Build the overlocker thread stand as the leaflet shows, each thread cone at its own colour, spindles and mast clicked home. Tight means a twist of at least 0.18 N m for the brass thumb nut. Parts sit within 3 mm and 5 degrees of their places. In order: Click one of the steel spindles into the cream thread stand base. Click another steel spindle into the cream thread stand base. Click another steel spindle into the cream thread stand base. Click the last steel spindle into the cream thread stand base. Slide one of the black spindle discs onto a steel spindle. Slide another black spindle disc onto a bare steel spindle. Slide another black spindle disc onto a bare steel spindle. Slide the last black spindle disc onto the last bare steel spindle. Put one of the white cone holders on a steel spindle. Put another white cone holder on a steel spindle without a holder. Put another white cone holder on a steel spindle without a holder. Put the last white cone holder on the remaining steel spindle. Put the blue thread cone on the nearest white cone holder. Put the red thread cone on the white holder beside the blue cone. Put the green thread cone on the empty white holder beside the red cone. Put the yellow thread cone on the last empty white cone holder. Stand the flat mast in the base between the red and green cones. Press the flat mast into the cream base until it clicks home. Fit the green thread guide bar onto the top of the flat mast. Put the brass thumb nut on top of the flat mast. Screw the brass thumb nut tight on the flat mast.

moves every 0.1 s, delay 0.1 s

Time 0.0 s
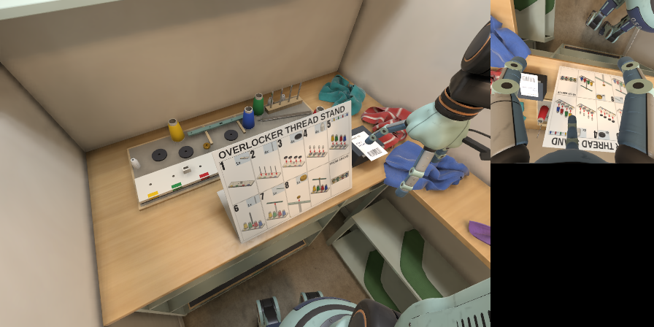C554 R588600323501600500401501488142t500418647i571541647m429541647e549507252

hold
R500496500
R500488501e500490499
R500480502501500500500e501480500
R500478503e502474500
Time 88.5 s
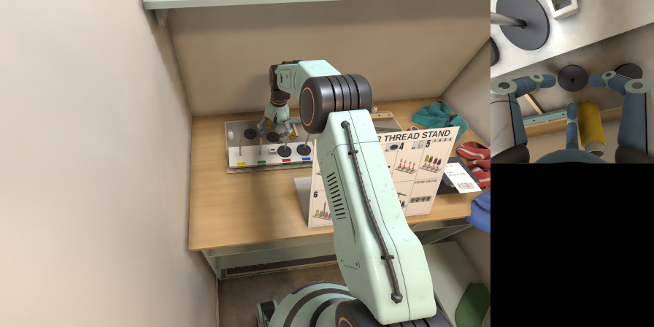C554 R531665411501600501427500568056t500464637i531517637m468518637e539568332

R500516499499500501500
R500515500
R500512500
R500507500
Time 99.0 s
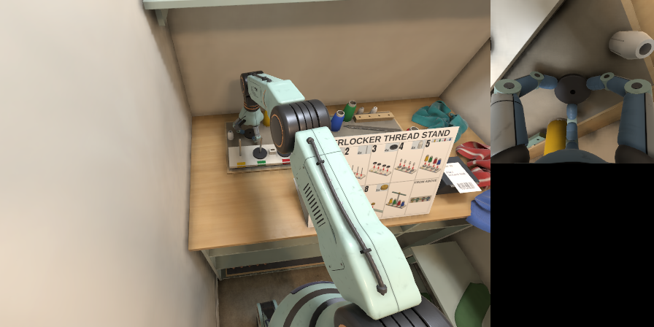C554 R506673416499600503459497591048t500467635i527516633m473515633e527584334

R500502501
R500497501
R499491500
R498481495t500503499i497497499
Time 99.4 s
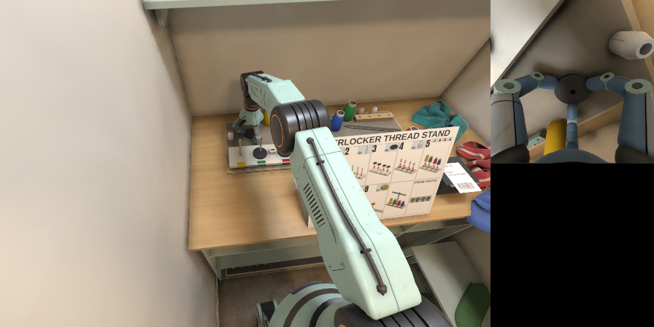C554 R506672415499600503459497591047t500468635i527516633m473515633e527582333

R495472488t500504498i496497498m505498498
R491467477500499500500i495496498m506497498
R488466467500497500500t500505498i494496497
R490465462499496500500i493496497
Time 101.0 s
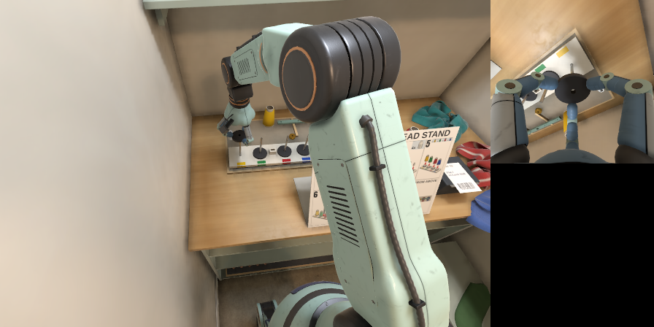C554 R496642382499600503449497586047t500468634i527516633m473516633e525538310

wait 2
R501504501501500502500
R501507501502500503500
R501508500
R500508500
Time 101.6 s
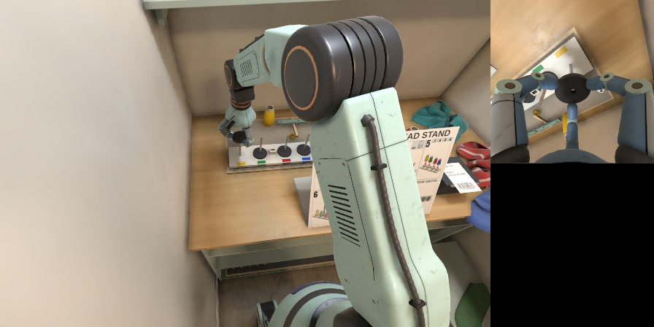C554 R496644383497600505449494586047t500468634i527516633m473516633e525538310

R499508500
R499509500
R500511500
R500514500
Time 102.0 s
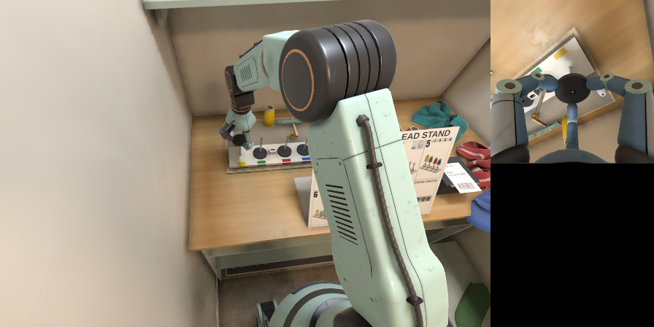C554 R496648383497600505449494586047t500468634i527516633m473516633e525540312

R500521500
R500528500
R500530501
R500529500
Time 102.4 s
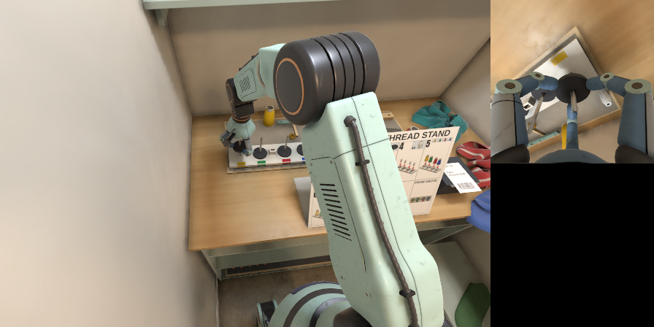C554 R496660383497600505449494586047t500468634i527516633m473515633e523545316

R500523500
R500517500
R500511500
R500505500
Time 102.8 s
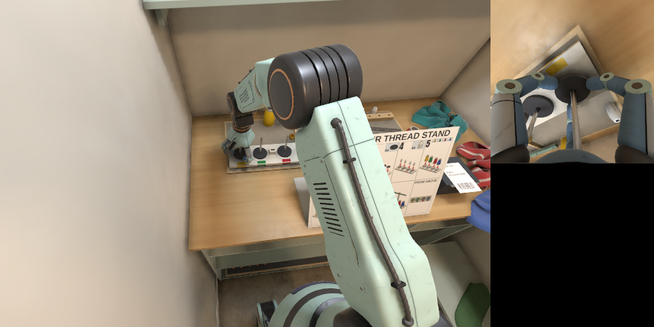C554 R496668383497600505449494586047t500468634i527516633m473515633e522550318

R500502500
Rt500506498i494495498
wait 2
Rt500503499i497497499m503498499
R500500500t500499500i500500499m500499500
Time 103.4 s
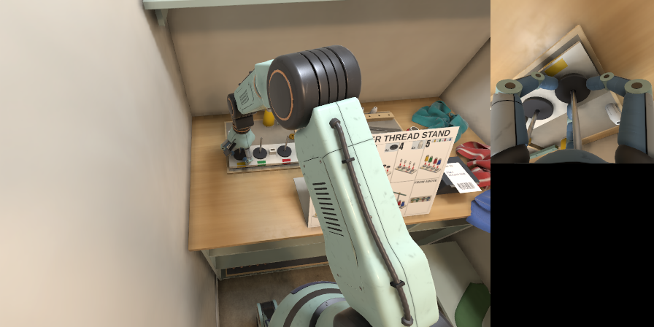C554 R496668383496600505449494586047t500469634i527516633m473516633e522550318

Rt500497503i502501501m498501501
R500498501t500496505i504502503m496502503
R500492501
R500485500t500500499i503502503m497502503
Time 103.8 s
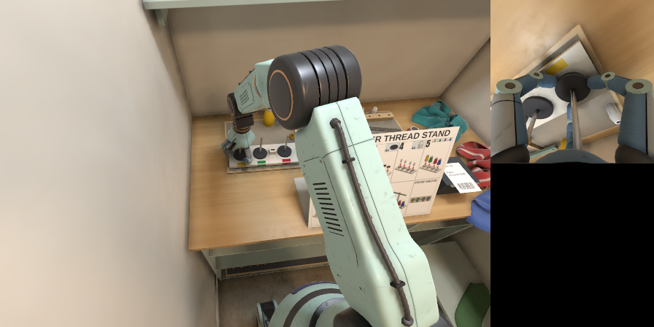C554 R496666383497600505449494586054t500464638i530517636m470517635e523549318

R500477500t500501498i501501502
R500470500
R499465500t500499500
R499464500
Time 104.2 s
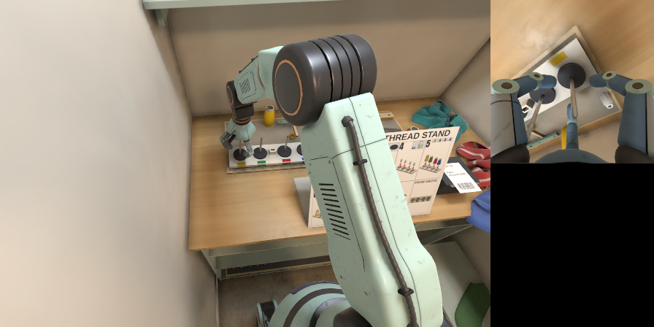C554 R496654383497600505449494586055t500465636i532518637m469518637e524542314

R500469500t500499501
R500474500
R500481500
R500488500
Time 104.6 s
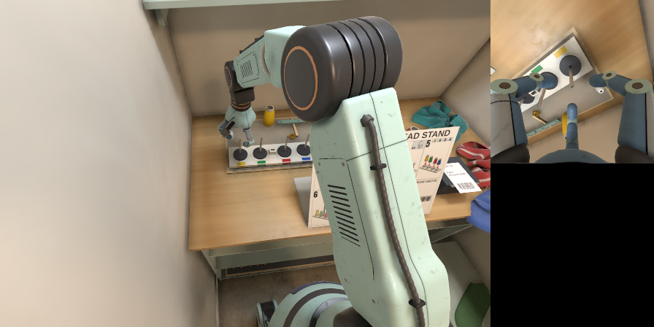C554 R496642383497600505449494586056t500464637i531518638m469518637e526537310

R500495501
hold
R500500500
hold
Rt500499500
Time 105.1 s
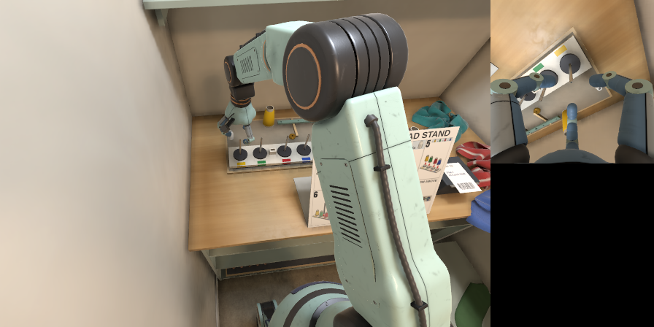C554 R496641383497600505449494586056t500464637i531518638m469518637e526537309

Rt500493504i505503504m495503504
Rt500479510i517510510m483510510
Rt500465510i531517510m469518510
Rt500463505i530517506m470517506
Rt500476500i523513500m476514500
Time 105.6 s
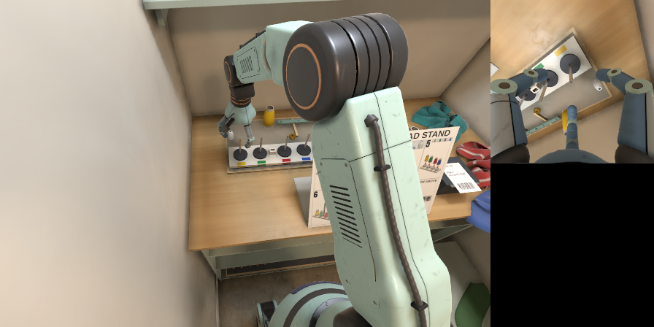C554 R496641383497600505449494586110t500436648i554531648m446531648e526537309

Rt500488498m488507498
hold
Ri501501499
hold
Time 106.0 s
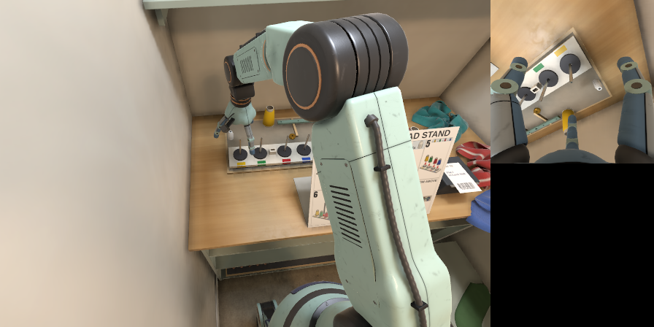C554 R496641383497600505449494586142t500418647i571541647m429541647e526537309

R500501501500499500500t500511500i491495499m509495500
R499502503t500513500i490494500m511494500
R498503505500498500500t500511500i490494500m510494500
R498504507500496500500t500507500i491494500m509495500
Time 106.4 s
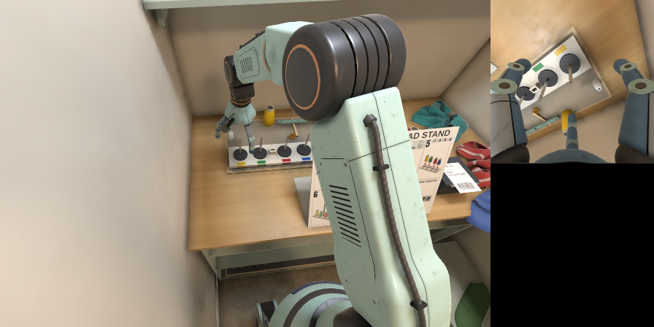C554 R496641384497600505448494585126t500429647i562536647m438536647e525538310

R497505508500495500500t500506500i490494500m510494500
R496505509500494499500i490495500m510494500
R496505509501494499500t500506500i490495500m510495500
R497505509501494500500t500507500i490495500m510494500
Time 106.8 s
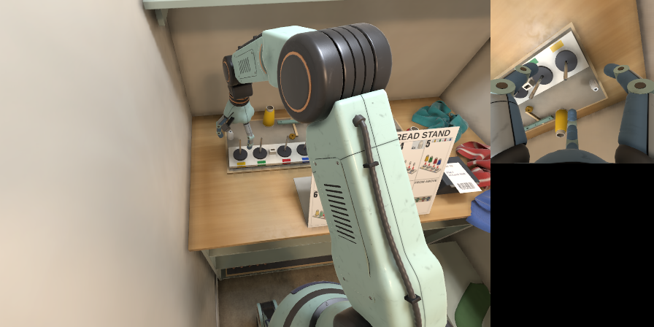C554 R494643387497600505441495581105t500436647i551529647m449529647e524542313

R497504508500493500500t500508500i490494500m510494500
R497505508500493500500t500508500i490494500m510494500
R496505508500494500500t500508500i490494500m510494500
R497505508500494500500t500509500i490494500m510494500
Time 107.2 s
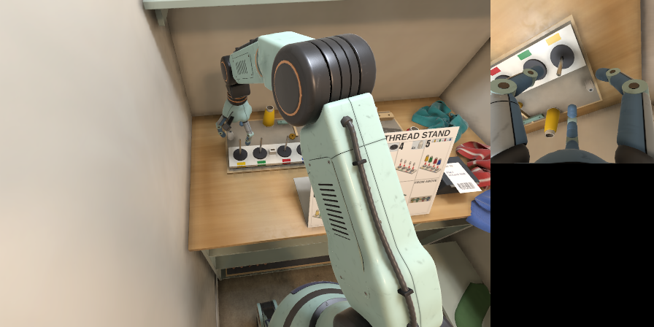C554 R493645391497600505433494574080t500446647i539523647m461522647e523546316

R497504507501494499500t500508500i489494500m511494500
R497504507501494499500t500511500i489493500m511494500
R497504507500493500500t500512500i495497500m505497500
R498504508500493500500t500512500i495497500m505497500
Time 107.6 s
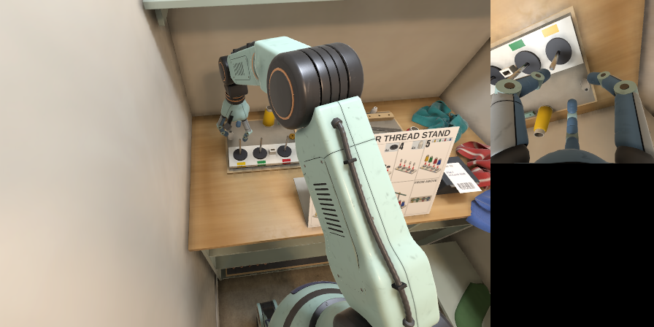C554 R491647394498600505426495568054t500457647i527516647m473516647e522550319

R498505507501494500500t500513500
R497504507501494500500t500503499i494497499m506497499
R497504507500494499500t500504500i499499500m501499500
R497504507500493499500t500503500
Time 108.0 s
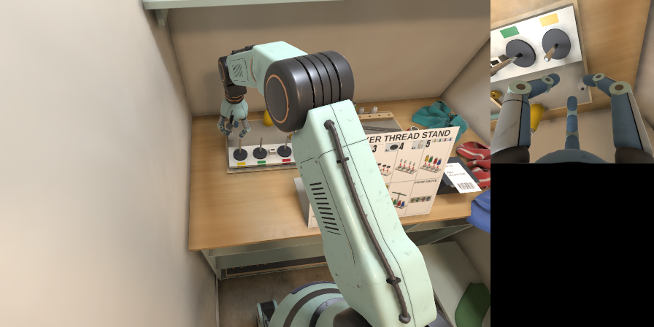C554 R490649398497600505420495560039t500469647i522513647m478513647e521554321

R497504508501493500500
R497505507500494500500
R497505507500494500500
R497504508501494500500
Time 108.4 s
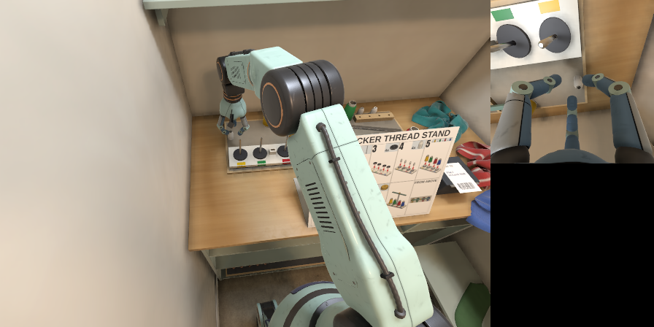C554 R489651401498600505414496552038t500472647i523513647m477513647e520559323

R497504508501494500500
R497505508500494499500
R497505508500493499500
R496505509501493500500
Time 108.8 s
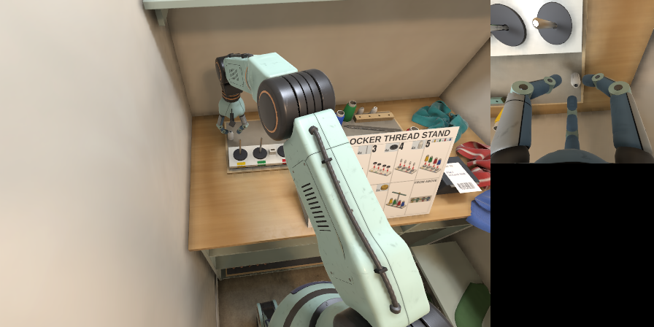C554 R488653405498600505410496543038t500472647i523513647m477513647e519565325

R497505509501494500500
R497505508500495500500
R497504507500496500500
R498503506500497500500
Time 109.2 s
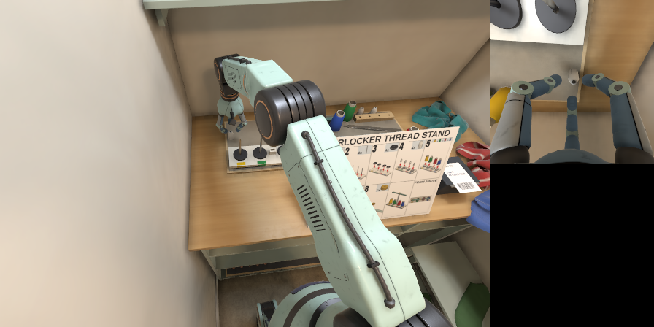C554 R486655408498600505406496535038t500472647i523513647m477513647e518571327

R498502504500498500500
R499502502
hold
R500500501
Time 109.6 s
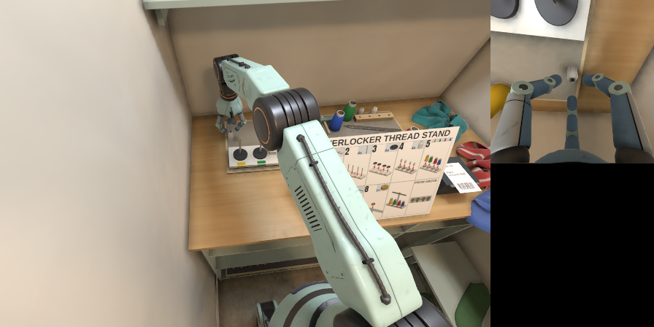C554 R486656410498600505406496533038t500472647i523513647m477513647e518574328

hold
hold
R500505500
R500510500
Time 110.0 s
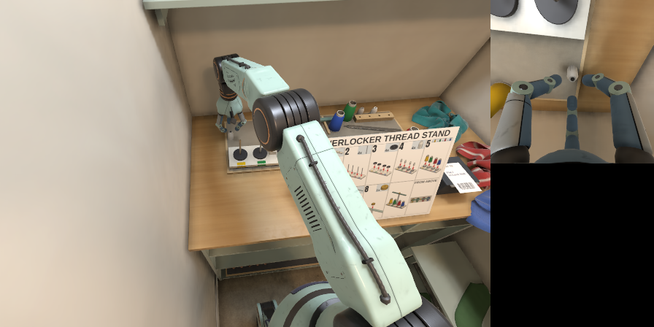C554 R486656410498600505406496533038t500472647i523513647m477513647e518574328

R500516500
R500519500
R500518500501500499500
R500514500
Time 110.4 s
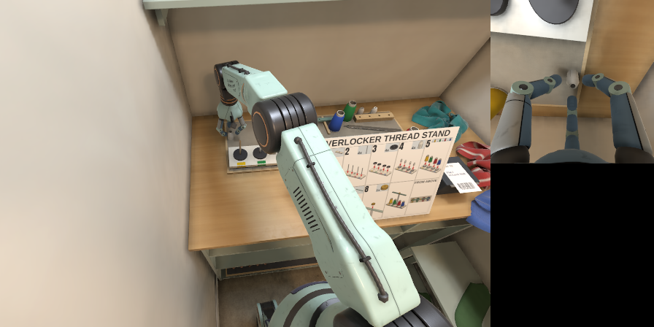C554 R486663410498600505406496533038t500472647i523513647m477513647e517578329

R499510500
R500505501
hold
hold
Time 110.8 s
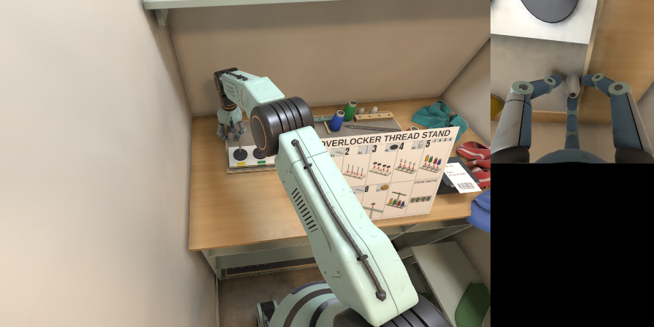C554 R486667410499600506406497533038t500472647i523513647m477513647e517580329

hold
Rt500506500i495497500m505497500
hold
Rt500506500i495497500m505497500
Rt500506500i495497500m505497500
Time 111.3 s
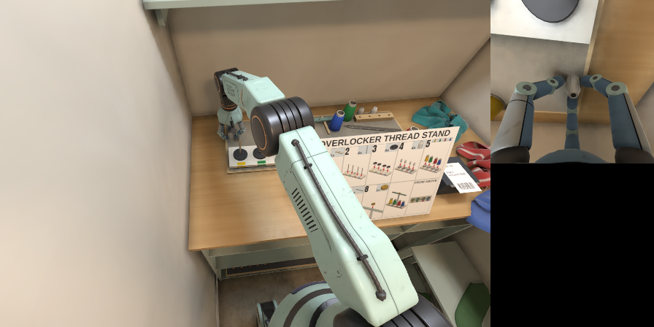C554 R486667410499600506406497533027t500478647i519511647m481511647e517579329

Rt500506500i495497500m505497500
Rt500506500i495497500m505497500
Rm506497499
Rt500504498i495497497m505497497
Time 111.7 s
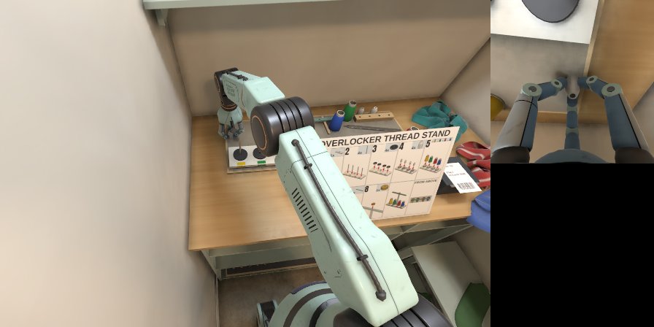C554 R486667410499600506406497533019t500483648i516509648m485509648e517579329

Rt500507496i491495495m509495495
Rt500510495i487493493m512493493
Rt500509495
hold
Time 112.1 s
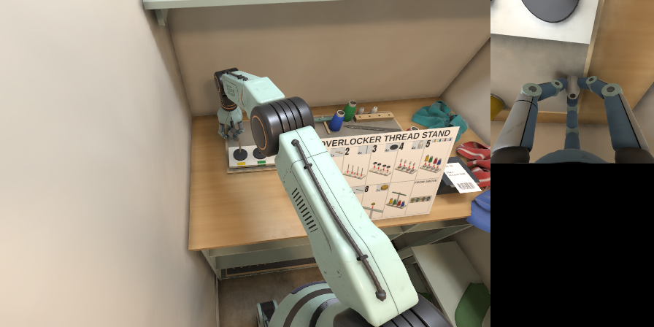C554 R486667410499600506406497533017t500484647i515509647m485508647e517579329

hold
R500495500
R500488499
R501478495
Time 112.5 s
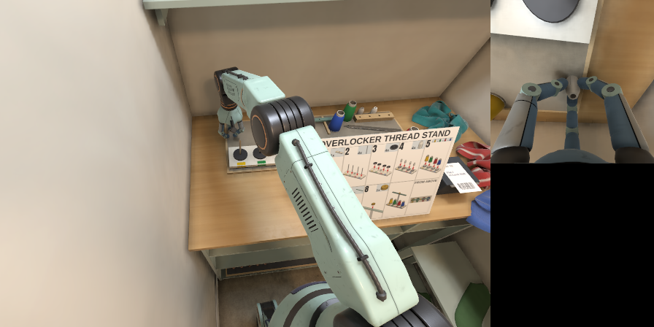C554 R486665410499600506406497533017t500484646i515509647m485508647e517578329

R504470490
R508463481499500500500
R511459473
R512458469
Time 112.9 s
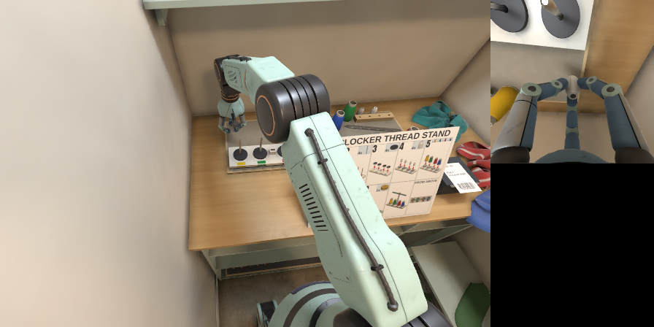C554 R489649402498600505406497533017t500484646i515509647m485508647e520559323

R513462467498500499500t500508497i489492494m512494494
R513474468
R512484470
R510492474
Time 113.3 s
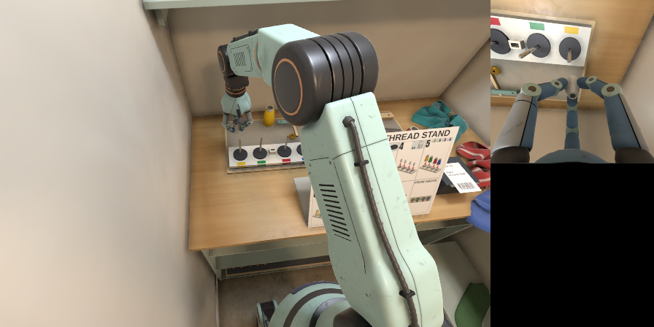C554 R494637388499600504406497533017t500483647i515508647m486508647e524540312

R507498481
R503500490
hold
hold
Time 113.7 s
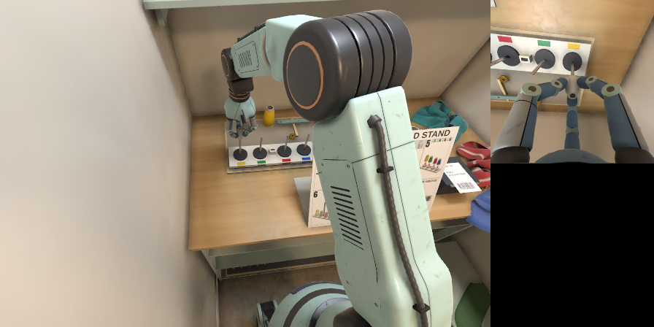C554 R496636383499600504406498533017t500483647i515508647m486508647e526536308

R500501501499500500500
hold
hold
hold
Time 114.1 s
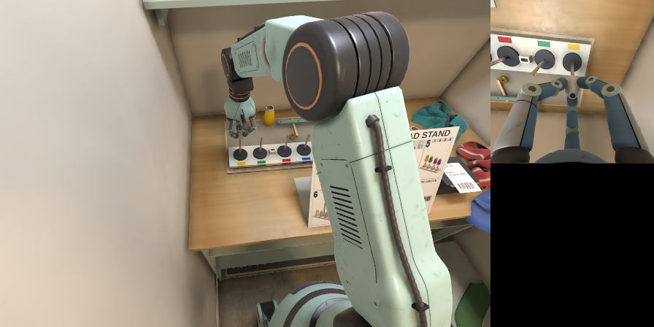C554 R496637383499600503406498533017t500483647i515508647m486508647e526537309

R500503500
R500506500
R500508500
R500508500
R500508500
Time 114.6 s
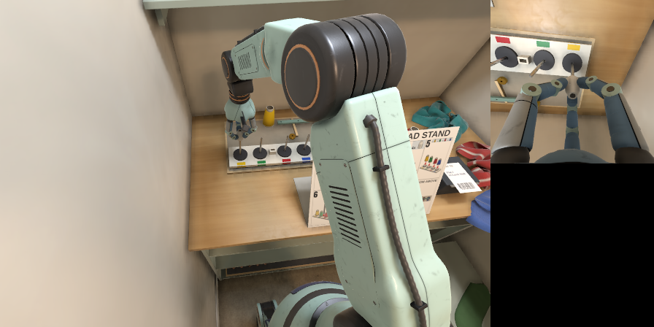C554 R496639383499600503406498533017t500483647i515508647m486508647e525537309

R500508500
R500510500
R500514500
R500520500
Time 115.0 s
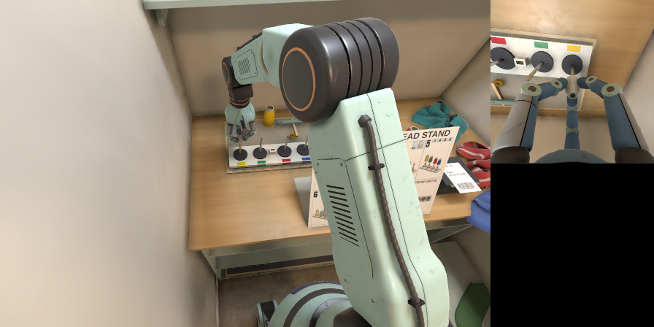C554 R496644383499600503406498533017t500483647i515508647m486508647e525540311

R500525500
R500527500i488494493m510494494
R500526500
R500521500
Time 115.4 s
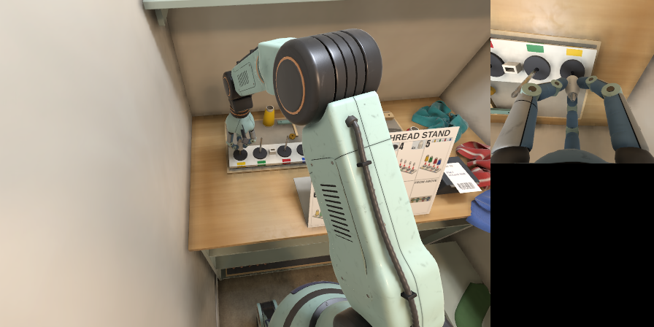C554 R496655383499600503405498533017t500483647i515508647m486508646e523545315

R500516500
R500510500
R500504500
R500501500
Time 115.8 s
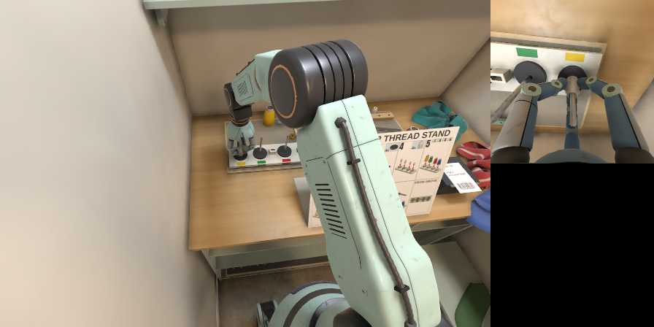C554 R496661383499600503405498533017t500483647i515509646m485508646e522547316

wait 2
Rt500504498i495496497m506497497
R500500500t500499500i500499500m501500500
Rt500498500i502501500m498501500
R500498500t500496500i503502500m496502500
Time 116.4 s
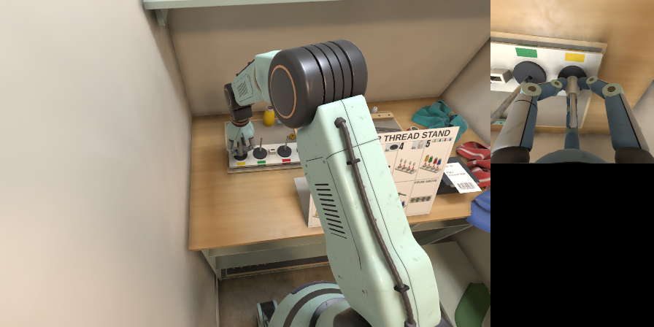C554 R496661383499600503405498533019t500482647i516509647m485508646e522547316

R500491500t500490500i508505500m492505500
R500482500
R500471500t500495500i505503500
R501463500
